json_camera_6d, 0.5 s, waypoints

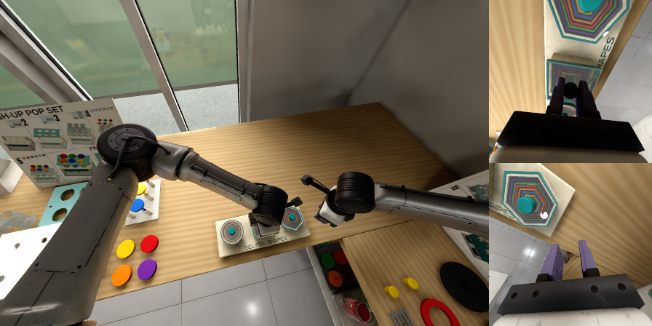R 252 161 521, 0 54 84, 58 -68 44, 29. L 61 195 531, 0 55 84, 20 82 -53, 21. Base. Camera 628, 0 -54 -84
{"right": {"position": [0.252, 0.161, 0.521], "rotation": [-0.811, -0.493, 0.314, 0.585, -0.682, 0.440], "gripper": 0.029}, "left": {"position": [0.061, 0.195, 0.531], "rotation": [0.980, -0.167, 0.108, 0.198, 0.821, -0.535], "gripper": 0.021}, "base": [0.000, 0.000, 0.000]}

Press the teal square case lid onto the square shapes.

{"right": {"position": [0.252, 0.161, 0.521], "rotation": [-0.808, -0.497, 0.317, 0.590, -0.678, 0.439], "gripper": 0.028}, "left": {"position": [0.061, 0.199, 0.537], "rotation": [0.979, -0.174, 0.110, 0.206, 0.824, -0.528], "gripper": 0.019}, "base": [0.000, 0.000, 0.000]}
